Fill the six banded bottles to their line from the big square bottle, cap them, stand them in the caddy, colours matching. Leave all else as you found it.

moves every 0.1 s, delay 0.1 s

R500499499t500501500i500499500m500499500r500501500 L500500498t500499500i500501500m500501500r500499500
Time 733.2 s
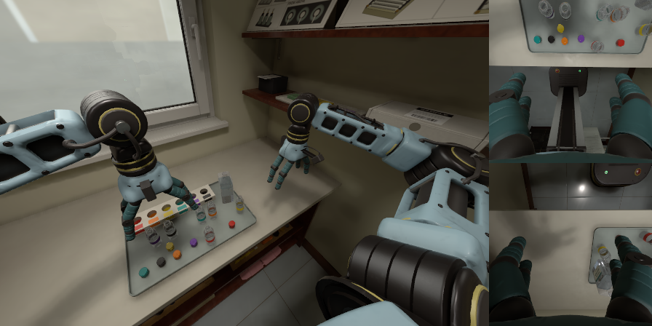C537 R540590352500600500417500444112t519434631i519566631m481566631r481434631e602551310 L458577305500600500583500556112t519566631i519434631m481434631r481566631e409534247 E466537

R496499502503503499500t500512500i500488500m500488500r500512500 L507501497500500496500t500488500i500512500m500512500r500488500
R491500507508507497500 L519503495499499489500
R478501513514512496500t500511500i500489500m500489500r500511500 L535502492497498479500t500489500i500511500m500511500r500489500
R463503518520516497500t500510499i500490499m500490499r500510499 L550500489496496470500t500489500i500511500m500511500r500489500
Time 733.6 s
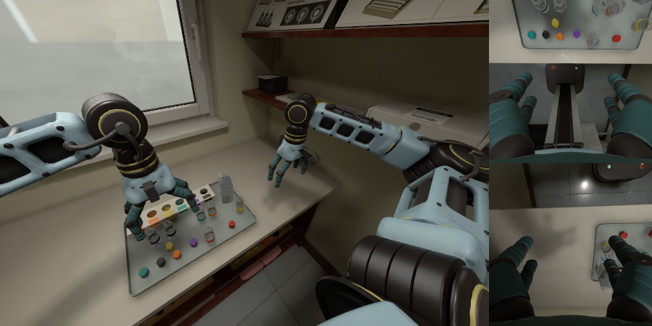C537 R533591354502600505414504449095t519445631i519556632m481556632r481444632e596551310 L456578305507600499583494556095t519555631i519444631m481444631r481556631e403536248 E466537

R447506518523518502500t500503500i500496500m500496500r500504500e470478523 L561493485493494462500t500489500i500511500m500511500r500489500
R433510513523517508500t500512501i500482501m500482501r500518501 L567484482490491455500t500489500i500511500m500511500r500489500
R424513504520514514500t500502500i500498500m500498500r500502500 L567470480486489451500t500489500i500511500m500511500r500489500
R421514495516511519500t500511500i500484500m500484500r500516500 L562457480483487448500t500490500i500511500m500511500r500489500
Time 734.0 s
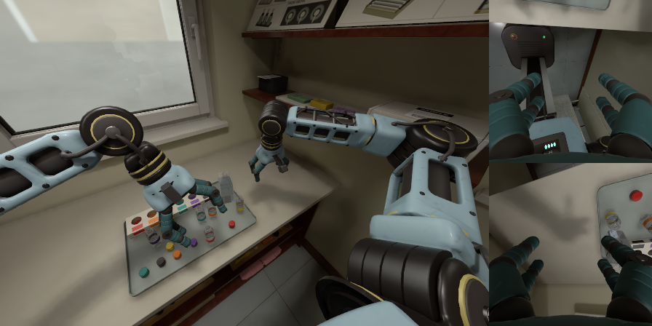C537 R521593361504596529406513469074t519454632i519544632m481544632r481455632e592542317 L484575300549587494569466564071t519543631i519455631m481455631r481545631e406544248 E466537

R421514485511509523500t500499499i500501499m500501499r500499499 L551443483479486446500t500496500i500509500m500509500r500491500
R422514477506507526500t500498499i500503499m500503499r500497499 L538433487475485445500t500496500i500504500m500504500r500496500
R424513470502507528500i500507499m500507499r500493499e467498515 L520426493470485445500
R426511465498507531500e469501513 L504423498467486445500t500494499i500507499m500507499r500493499
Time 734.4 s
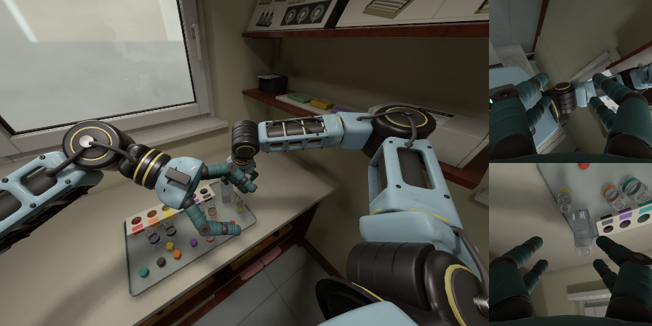C537 R494598357485590541402492481071t519456631i519543631m481543631r481457631e579538324 L502555295591540490530452583055t519535631i519464632m481464632r481536632e404558247 E466537

R429508460493508533500t500499500e472503511 L485424505465487447500t500499499i500501499m500501499r500499499
R431504456488509535500e475508510 L469429512463488448500i500501500m500501500r500499500
R434499453483512538500e479515510 L455438517462490450500t500502500
R437493451477515542500e483521509 L444448521462492451500
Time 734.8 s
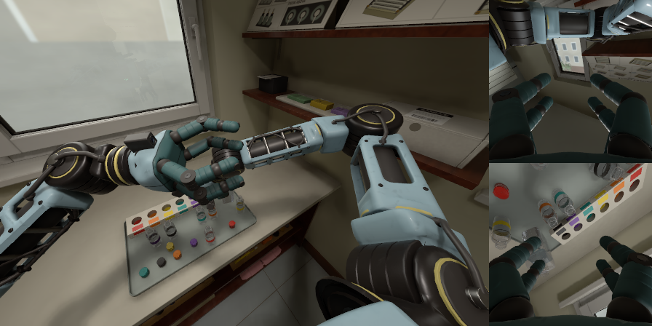C537 R472600346460583539409460492075t519454631i519545631m481545631r481455631e569539329 L499531296599485499497478597050t519533631i519467631m481467631r481533631e403574243 E466537

R443486454471518544500e489527508 L435461524462494453500
R451480459466520546500e495532506 L429473526462496455500
R464476471463523545500 L426486527463497456500
R476475483461525544500 L424497526464498457500
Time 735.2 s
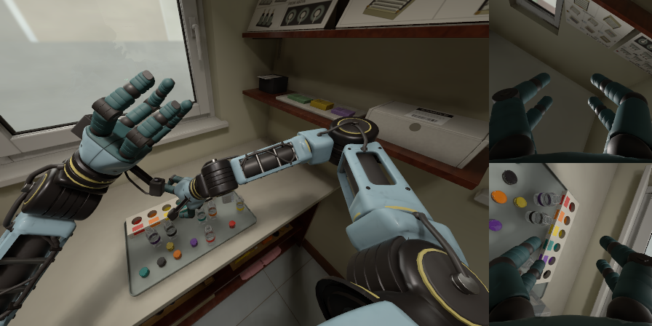C537 R450596329427563527446423532076t519454631i519546631m481546631r481454631e564547331 L475514306573438528492532594052t519534631i519466631m481466631r481534631e405589235 E466537

R490477499459527542500 L424509525465499458500
R503481513459529540500 L425520523466501459500
R517488526459531538500e529546486 L428530520467502459500
R530497537460534537500e534539482 L431539517468502460500
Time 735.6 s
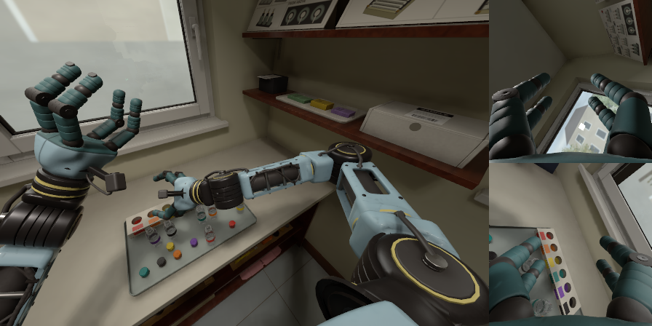C537 R446588329412537530499436577076t519454631i519546631m481546631r481454631e568562331 L448517315540428557516566573052t519534631i519466631m481466631r481534631e408600226 E466537

R540506541463534534500 L435547513468502460500
R546513541468533529500 L440554508469503461500
R545516535475528523500e530525477 L446561503469503461500
R539515528482522516500e524520479 L451567499470504461500
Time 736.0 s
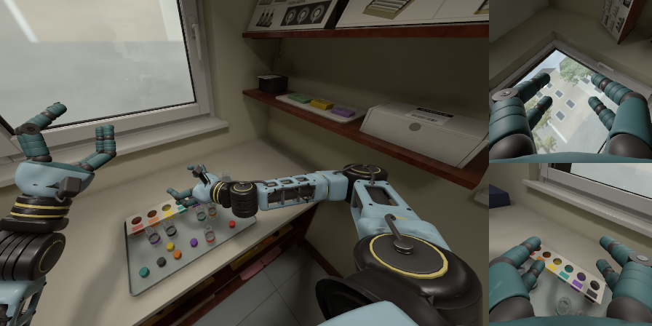C537 R457589342415523548543477587076t519454631i519546631m481546631r481454631e579574324 L428531320514439578546574549052t519534631i519466631m481466631r481534631e412609216 E466537

R528511518489515510500e516514485 L458570493470504461500
R516506509e508508491 L465573488471504461500
R506503503498504502500e502504497 L473576481471504462500
L480576476471504462500
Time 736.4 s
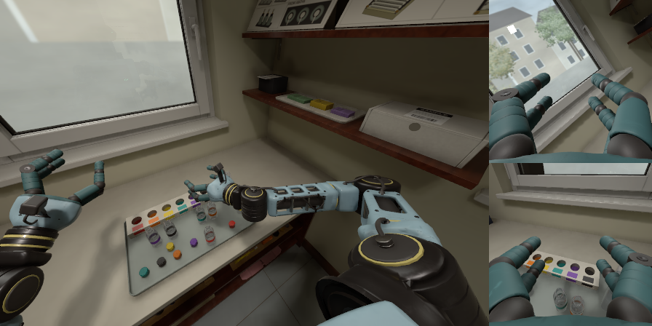C537 R462594350423520561562500578076t519454631i519546631m481546631r481454631e580580319 L406559319496472596582553519052t519534631i519466631m481466631r481534631e411615203 E466537

L488573471472504464500
L495568469473504466500
R501499499 L501557470477503471500
L503545473481503477500
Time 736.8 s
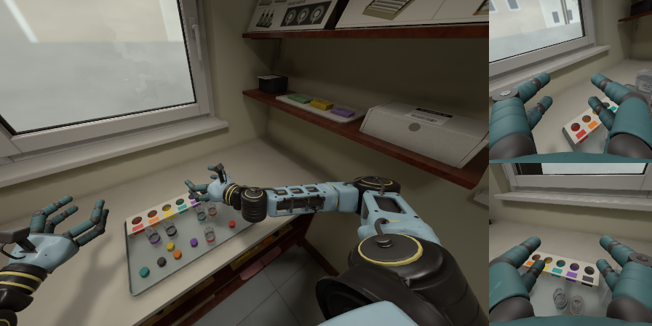C537 R462595350424520562563500578076t519454631i519546631m481546631r481454631e581580319 L402584310496505600598518503052t519534631i519466631m481466631r481534631e414616189 E466537

L504529481487502484500
L503515489
hold
hold
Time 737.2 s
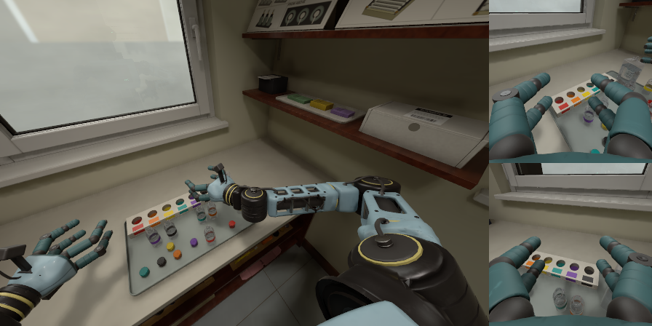C537 R462595350424520562563500578076t519454631i519546631m481546631r481454631e581580319 L403594304501519598600500499052t519534631i519466631m481466631r481534631e415615182 E466537

hold
hold
hold
hold
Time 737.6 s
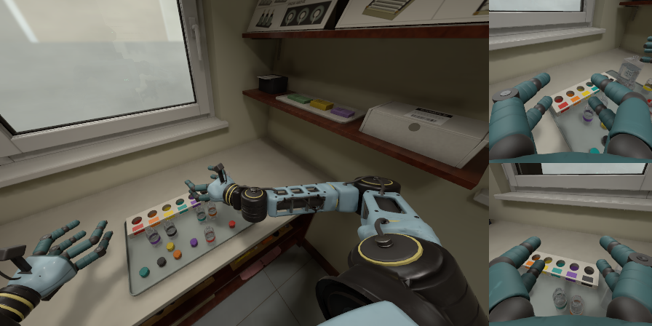C537 R462595350424520562563500578076t519454631i519546631m481546631r481454631e581580319 L403595304501520598600500499052t519534631i519466631m481466631r481534631e415615181 E466537

hold
R501499498
L500499498
hold
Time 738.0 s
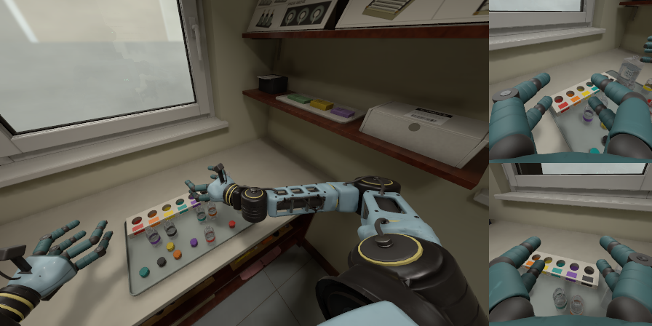C537 R462595350424520562563500578076t519454631i519546631m481546631r481454631e581580319 L403595304501520598600500499052t519534631i519466631m481466631r481534631e415615181 E466537

hold
hold
R500498500 L501499499
R500493500e499495500 L501494499e498494501
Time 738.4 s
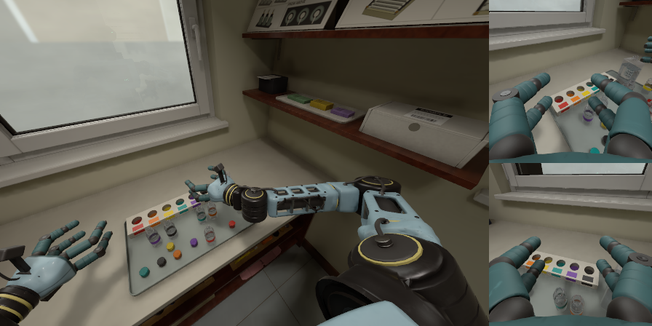C537 R462595350424520562563500578076t519454631i519546631m481546631r481454631e581580319 L403594304501520598600500499052t519534631i519466631m481466631r481534631e415615181 E466537

R500486499e499487500 L501486499e498486501
R500480499e500481500 L500480499e499480501
R501480499e500481500 L500480499e500480501
R501487499e500487500 L500487499e500486501
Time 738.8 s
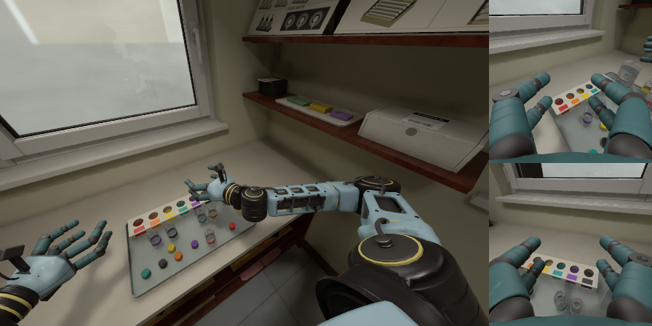C537 R466593351424520562563500578076t519454631i519546631m481546631r481454631e585579320 L407593305501520598600500499052t519534631i519466631m481466631r481534631e419614182 E466537

hold
hold
R500499499
hold
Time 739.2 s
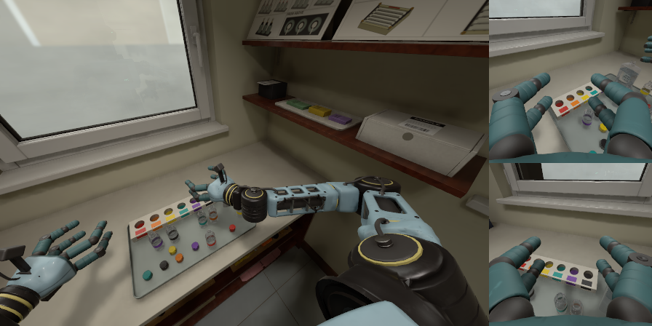C538 R462592349424520562563500578076t519454631i519546631m481546631r481454631e580577317 L402592302501520598600500499052t519534631i519466631m481466631r481534631e414612179 E466537

hold
L501499499 B502501499
B508506497
B515510495
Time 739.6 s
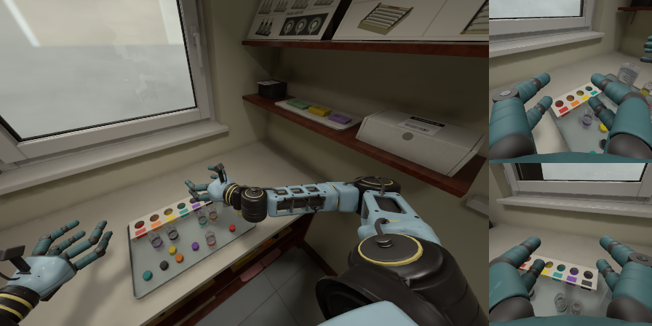C538 R462592349424520562563500578076t519454631i519546631m481546631r481454631e580577318 L402592302501520598600500499052t519534631i519466631m481466631r481534631e414612179 E466537

B516510495
hold
hold
hold
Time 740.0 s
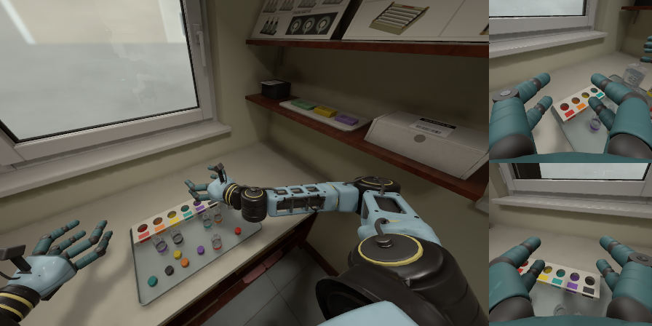C538 R465595351425521562564500577076t519454631i519546631m481546631r481454631e584580318 L405595305502520598600499498052t519534631i519466631m481466631r481534631e417615181 E467537

hold
hold
hold
hold
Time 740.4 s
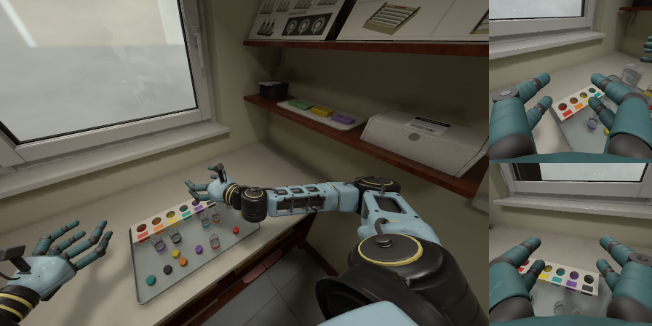C537 R465593352424520562563500578076t519454631i519546631m481546631r481454631e583579321 L405593306501520598600500499052t519534631i519466631m481466631r481534631e417613183 E466537

hold
hold
hold
hold
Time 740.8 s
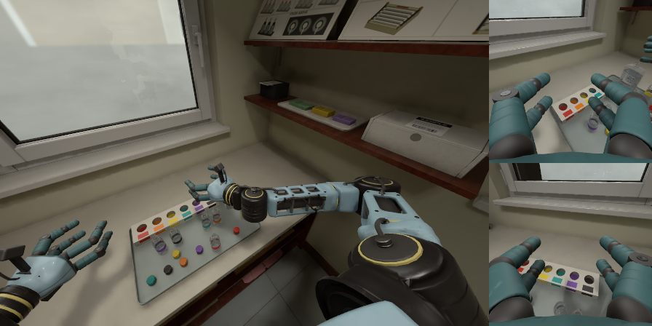C538 R464592348423520561562500578076t519454631i519546631m481546631r481454631e583577318 L405592301500520598600500500052t519534631i519466631m481466631r481534631e419612178 E466537

hold
hold
E511508
E536526
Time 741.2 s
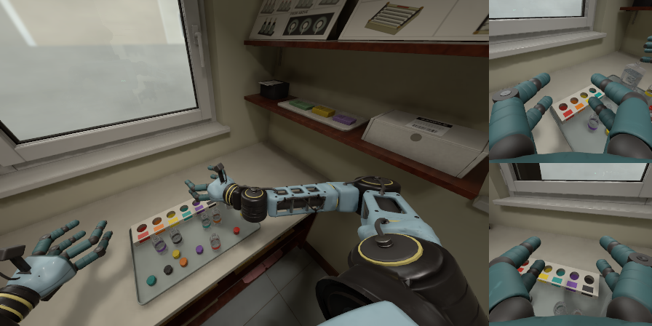C538 R464592348423520561562500578076t519454631i519546631m481546631r481454631e583577318 L405592301500520598600500500052t519534631i519466631m481466631r481534631e419612178 E467537

E566549
E586564
E585563
E562546
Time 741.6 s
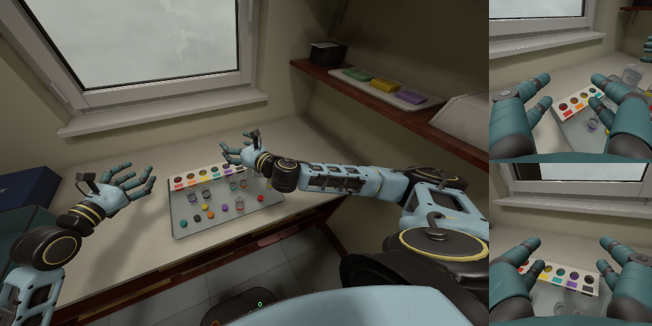C547 R492591359440520578579500561076t519454631i519546631m481546631r481454631e600576301 L423591327523520595597500476052t519534631i519466631m481466631r481534631e407611205 E482549

hold
hold
hold
hold
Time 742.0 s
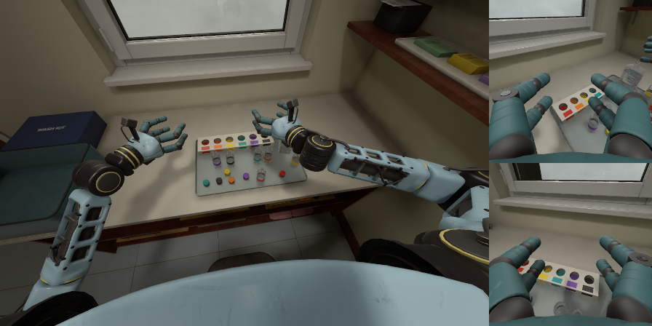C556 R523591357458520588590500543076t519454631i519546631m481546631r481454631e617577279 L450591341543520588590500456052t519534631i519466631m481466631r481534631e408611225 E492556

hold
hold
R510512499497505500500e500507495 L505514500499503501500
R522526500494512499500e498517490 L510531500499508501500
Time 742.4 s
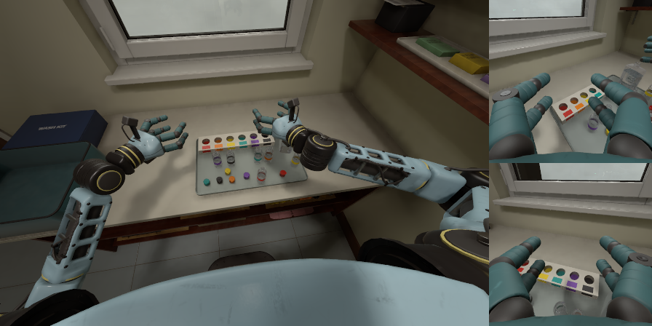C556 R524591357458520589591500542076t519454631i519546631m481546631r481454631e617577278 L450591341543520588590500456052t519534631i519466631m481466631r481534631e408611226 E492556

R535544501489524498500e490534487 L518552502498517502500
R543555501485535498500e478550485 L521567503496525503500e473480516
R545558501484538498500e470557483 L520576504495530504500e487489527
R543555500486536497500e466556480 L519577505495532504500e508504535
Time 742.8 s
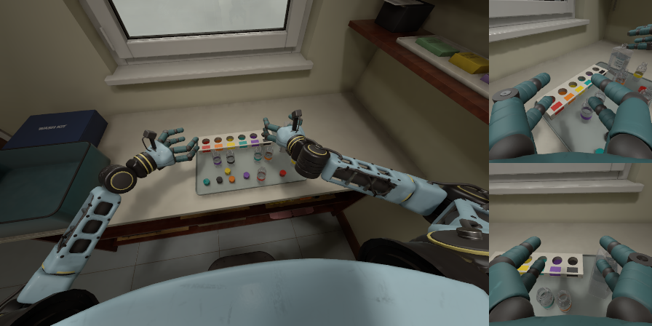C556 R536606359485532593599502515076t519454631i519546631m481546631r481454631e614586274 L457609343560524576578501438052t519534631i519466631m481466631r481534631e402607227 E492556

R535544499490527498500e471544479 L520569504497530503500e522512537
R527533498493518498500e478531481 L522559502499525501500e526513535
R517519498497510499500 L518545500500518501500e522509528
L514533500500511501500
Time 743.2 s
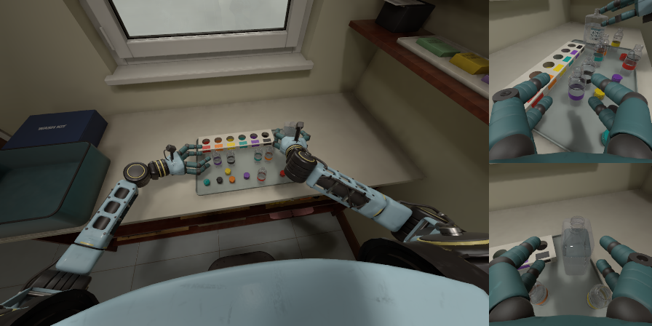C556 R548621358513543589599500486076t519454631i519546631m481546631r481454631e605601267 L464633343581528552554500416052t519534631i519466631m481466631r481534631e407610238 E492556

R502502499 L507519500
L503509499499502501500
hold
L500500499
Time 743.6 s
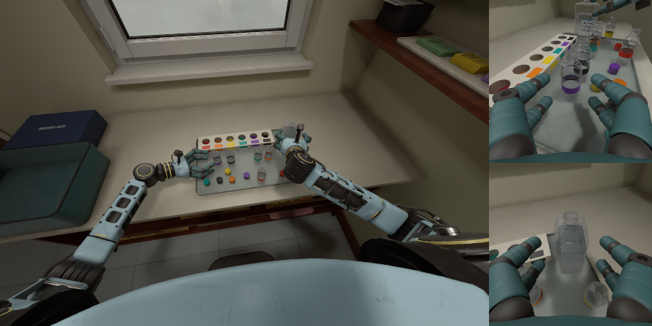C556 R549622358515543589599500483076t519454631i519546631m481546631r481454631e604603266 L467640343584529546548500412052t519534631i519466631m481466631r481534631e411612243 E492556

hold
hold
R502504508e494505499 L508502504t500495501i500505500m500505500r500495500
R504509517e489510498 L516505508
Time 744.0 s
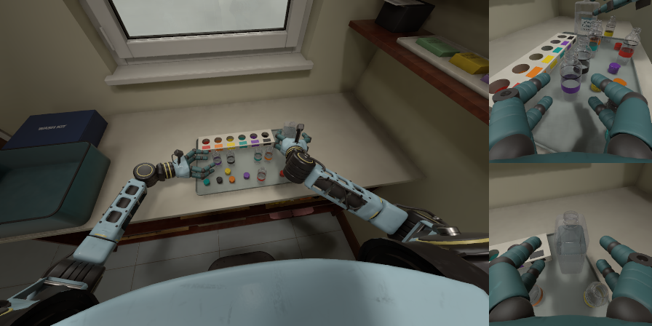C556 R549622358515543589599500483076t519454631i519546631m481546631r481454631e604603266 L467640343584529546548500412052t519534631i519466631m481466631r481534631e411611243 E492556

R506513525e484513499 L521507510t500495500i500505500m500505500r500495500
R506514527e481514500 L520506508t500495498i500508498m500508498r500492498
R505512524e480514499 L513503505t500499500i500502500m500502500r500498500
R504509519e481512498
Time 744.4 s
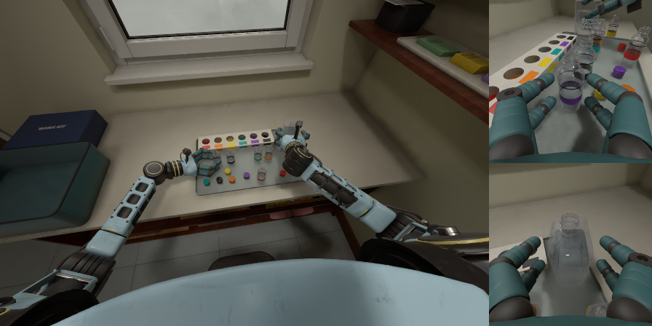C556 R551626367515544589599500483076t519454631i519546631m481546631r481454631e599607265 L473642347584529546548500412038t519527630i519473631m481473631r481527631e415612247 E492556

R502505511e487508498 L502500500
Re493504499 Li500499500m500499500r500501500
R500500501500500500500
R500500500
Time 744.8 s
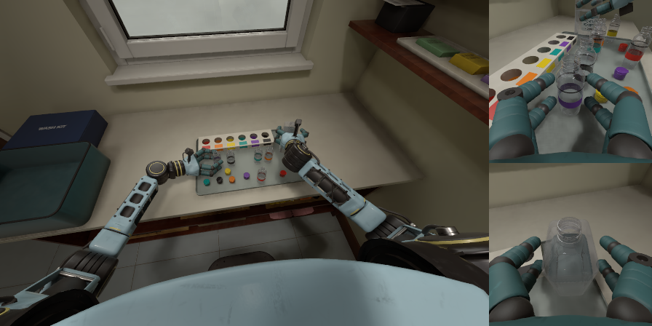C556 R552629371515544589599500483076t519454631i519546631m481546631r481454631e594610265 L474643347584529546548500412040t519528631i519472631m481472631r481528631e416613247 E492556

hold
hold
Rt500506500i500495500m500495500r500505500 Lt500494500i500505500m500505500r500495500
hold
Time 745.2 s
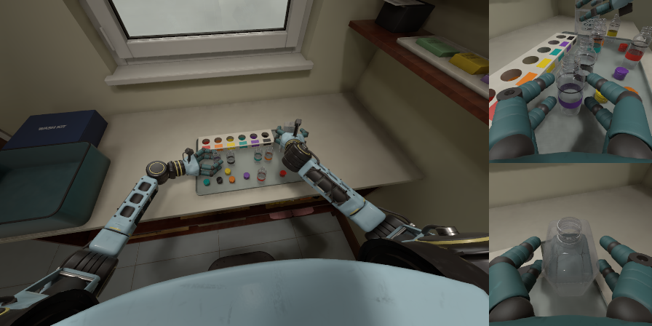C556 R552629371515544589599500483076t519454631i519546631m481546631r481454631e594610265 L474643347584529546548500412040t519528631i519472631m481472631r481528631e416613247 E492556

Rt500506500i500495500m500495500r500505500 Lt500494500i500505500m500505500r500495500
Rt500505500i500495500m500495500r500505500 Lt500494500i500505500m500505500r500495500
Rt500506500i500495500m500495500r500505500 Lt500494500i500505500m500502500r500495500
Rt500505500i500495500m500495500r500505500 Lt500496499i500505499m500505499r500495499
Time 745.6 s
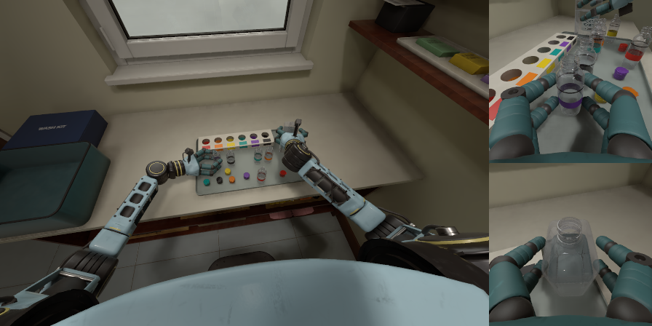C556 R552629371515544589599500483062t519461631i519540631m481540631r481460631e594610265 L474643347584529546548500412029t519522632i519477631m481476631r481523631e416613247 E492556

Rt500505500i500495500m500495500r500505500 Lt500491496i500515495m500515495r500486495
Rt500500501i500495500m500495500r500505500 Lt500485493i500525490m500525490r500477491
Ri500495500m500495500r500505500 Lt500483493i500527488m500527488r500475489
Rt500499500i500495500m500499500r500505500 Lt500485494i500526489r500476490
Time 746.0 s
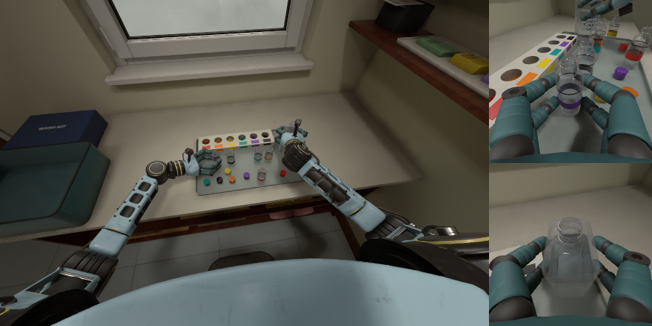C556 R552629371515544589599500483054t519465631i519535631m481536631r481465631e594610265 L474643347584529546548500412025t519519630i519478631m481478631r481521631e416613247 E492556

Rt500507499i500491499m500491499r500509499 Lm500526489
Rt500515497i500481496m500480496r500520496
Rt500520495i500472492m500472492r500528492
Rt500518496
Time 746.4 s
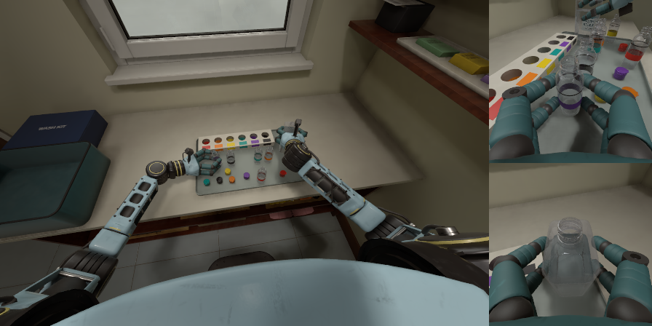C556 R552629371515544589599500483051t519466631i519533631m481534631r481467631e594610265 L474643347584529546548500412023t519518630i519479630m481478630r481521630e416613248 E492556

hold
hold
hold
hold
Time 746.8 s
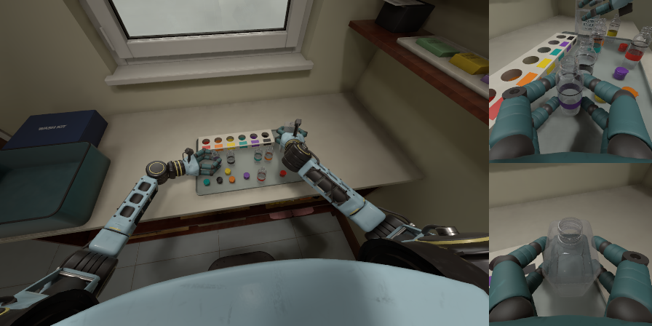C556 R552629371515544589599500483050t519467631i519533631m481533631r481467631e594610265 L474643347584529546548500412023t519518630i519479630m481478630r481521630e416613247 E492556

hold
hold
L500492499
L500477499
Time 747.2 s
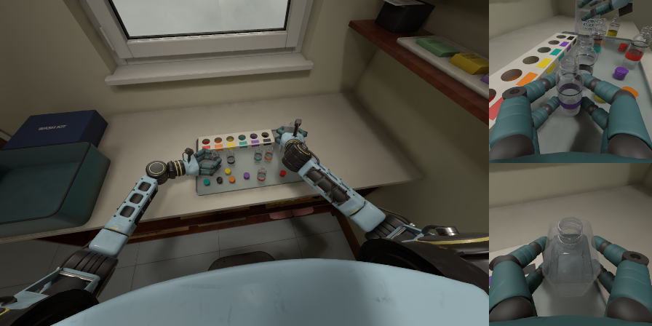C556 R552629371515544589599500483050t519467631i519533631m481533631r481467631e594610265 L474643347584529546548500412023t519518630i519479630m481478630r481521630e416613247 E492556

L503460496500497501500
L510445491499493502500
R500494498 L519438484498486503500
R500484498 L529437477497480503500e483494483
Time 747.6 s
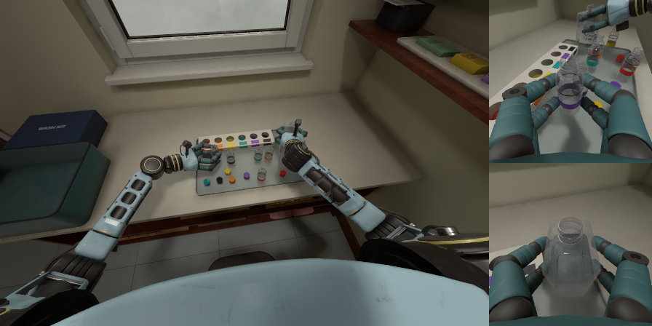C556 R552629371515544589599500483050t519467631i519533631m481533631r481467631e594610265 L475632346582531548551500414023t519518630i519479630m481478630r481521630e411611245 E492556

R495474496502497498500 L534439475498478502500e504507485
R487467492505491494500 L534442480499479501500
R478465488508484490500 L528452490500484500500
R472468486511477485500 L521466501500490500500
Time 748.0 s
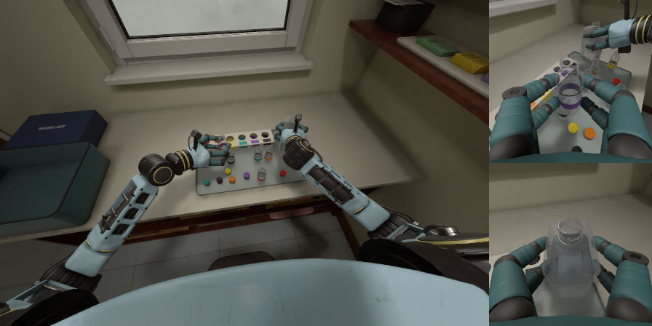C556 R550622370513542590599498487050t519467631i519533631m481533631r481467631e595609266 L485612339568536564569500427023t519518630i519479630m481478630r481521630e410611241 E492556

R468472485512473481500e525482500 L514479506
R468476485512471478500e527477503
R470479485510471476500e527474507 L503496501
R472480485509471475500e525471510
